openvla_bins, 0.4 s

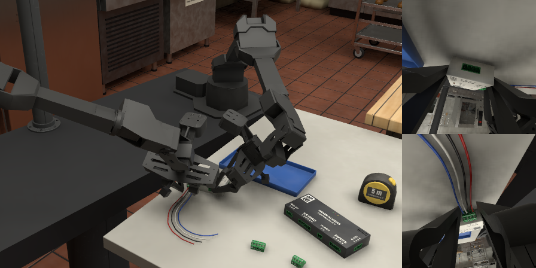R -26 116 1069, 15 51 85, -93 -21 29, 25. L 41 103 1097, -67 49 56, -39 40 -83, 55. Camera 634, 3 -88 -48

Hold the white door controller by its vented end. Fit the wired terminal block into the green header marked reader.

128 129 126 128 129 128 60 128 128 128 127 128 129 173
